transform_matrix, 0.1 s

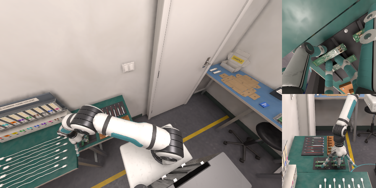R 425 526 819, 0 0 -100, 1 -100 0, 26, tips 0 -21 147, 107 -35 134, 13 17 147, -12 17 146, -107 -35 134. Base. Camera 12 160 1731, 58 -26 -77, -40 -92 0
matrix: 1.000 0.013 0.005 0.425 0.013 -1.000 0.001 0.526 0.005 0.000 -1.000 0.819; gripper: 0.026; thumb: 0.000 -0.021 0.147; index: 0.107 -0.035 0.134; middle: 0.013 0.017 0.147; ring: -0.012 0.017 0.146; little: -0.107 -0.035 0.134
base: 0.000 0.000 0.000

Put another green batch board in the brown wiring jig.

matrix: 1.000 0.013 0.005 0.424 0.013 -1.000 0.001 0.526 0.005 -0.001 -1.000 0.818; gripper: 0.018; thumb: 0.000 -0.016 0.147; index: 0.113 -0.037 0.129; middle: 0.010 0.013 0.147; ring: -0.010 0.013 0.146; little: -0.113 -0.037 0.129
